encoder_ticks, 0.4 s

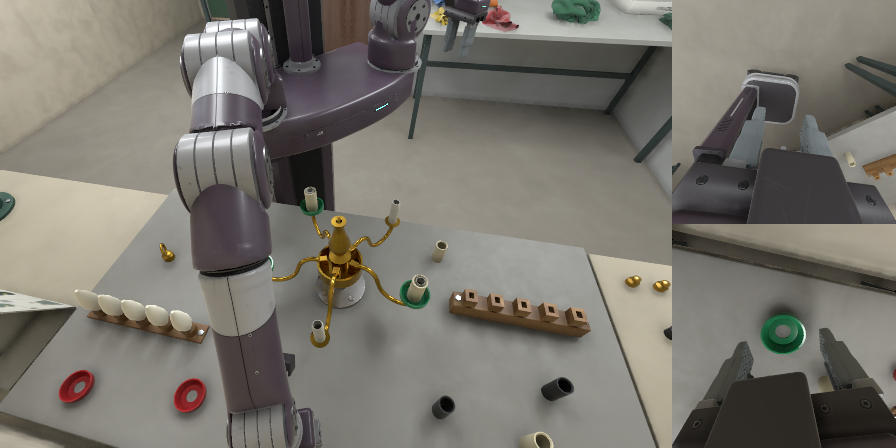R joints 28 76 14 49 -1 41 0, 512 -430 49, -1 0 -100, -46 -89 1, 78. L joints 87 -18 36 125 0 37 0, 73 411 330, 0 0 -100, 100 -5 0, 42. Torso joints 830. Base. Camera 612 -390 670, -53 37 -76, 60 80 -3
2365,2918,2211,2605,2040,2512,2050,78,3035,1846,2456,3470,2046,2471,2052,42,830,0,0,2048

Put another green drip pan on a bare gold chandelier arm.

2364,2986,2196,2556,2039,2508,2052,78,3035,1846,2456,3470,2046,2470,2052,42,830,0,0,2048
